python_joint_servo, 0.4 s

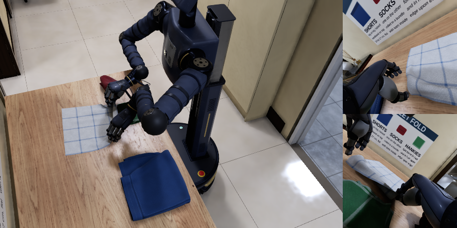R joints 35 33 -88 129 -32 -78 82, 412 -5 827, 51 19 -84, 82 21 54, 0, tips 14 43 125, 22 51 126, 7 51 126, -13 47 121, -28 49 109. L joints 94 44 -128 139 26 -98 136, 424 213 855, 20 6 -98, -86 -47 -21, 56, tips 15 -11 124, 21 -82 125, 4 -82 125, -13 -82 122, -28 -84 109. Torso joints 654. Base. Camera 552 1165 2046, -25 -62 -74, -95 31 6
right.servo_j([0.607, 0.581, -1.544, 2.259, -0.558, -1.363, 1.439])
right.gripper.move(0.000)
right.move_thumb(0.014, 0.043, 0.125)
right.move_index(0.022, 0.051, 0.126)
right.move_middle(0.007, 0.051, 0.126)
right.move_ring(-0.013, 0.047, 0.121)
right.move_little(-0.028, 0.049, 0.109)
left.servo_j([1.646, 0.762, -2.236, 2.428, 0.458, -1.704, 2.367])
left.gripper.move(0.056)
left.move_thumb(0.015, -0.011, 0.124)
left.move_index(0.021, -0.082, 0.125)
left.move_middle(0.004, -0.082, 0.125)
left.move_ring(-0.013, -0.082, 0.122)
left.move_little(-0.028, -0.084, 0.109)
torso.move(0.654)
base.move(0.000, 0.000, 0.000)

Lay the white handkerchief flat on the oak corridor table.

right.servo_j([0.607, 0.581, -1.544, 2.259, -0.559, -1.364, 1.439])
right.move_thumb(0.019, 0.076, 0.108)
right.move_index(0.019, 0.031, 0.117)
right.move_middle(0.005, 0.040, 0.121)
left.servo_j([1.722, 0.990, -2.165, 2.468, 0.457, -1.472, 2.046])
left.gripper.move(0.055)
left.move_thumb(0.015, -0.011, 0.125)
left.move_ring(-0.012, -0.083, 0.122)
left.move_little(-0.028, -0.085, 0.109)
